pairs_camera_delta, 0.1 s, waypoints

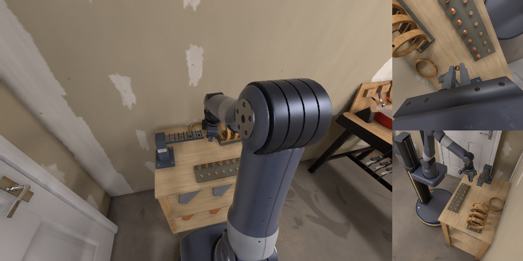R 71 35 712, 1 61 79, -8 79 -61, 13. Base. Head -10 43. Camera 711, 0 -73 -68

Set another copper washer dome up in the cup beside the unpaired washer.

position x=-76 y=-28 z=+8 rotation rx=+3.0 ry=-11.0 rz=-9.8 grip=-13 | base forward=+0 left=+0 turn_left=+0.0 | head pan=-0.3 tilt=+0.0
